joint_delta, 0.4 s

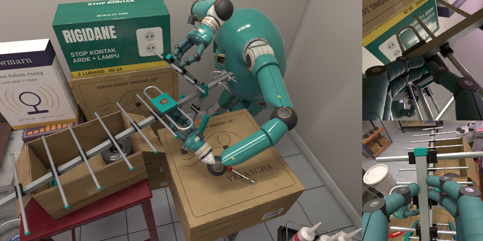R joints 145 -13 -45 44 41 -78 157, 452 393 421, 74 47 -48, 44 -88 -17, 9, tips 0 -13 144, 12 12 145, -12 13 145. L joints 16 84 -11 75 31 77 -50, 498 463 240, 52 -74 44, 67 67 33, 4, tips 0 14 146, 12 -6 141, -12 -8 144. Torso joints 416. Camera 611 1052 865, -16 -66 -73, -97 24 0

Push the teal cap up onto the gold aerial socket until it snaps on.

R496499499501502502500491t500526485i500479491m500479490 L499505506507505496500496t500489496i500500500m500518490
